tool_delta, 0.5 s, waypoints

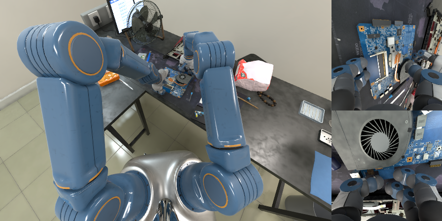R 137 575 623, 7 99 12, -75 -3 66, 8, tips 0 -17 107, 16 20 110, -15 8 109. L -9 545 498, 30 80 52, 41 -60 69, 69, tips 0 47 116, 15 -45 118, -15 -45 117. Camera 1343, 0 87 50, 100 0 0

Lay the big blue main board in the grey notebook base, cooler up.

R500500500500500500497t500502499i499497498m500500500 L500502503499500500501t500500500i500500500m500500500
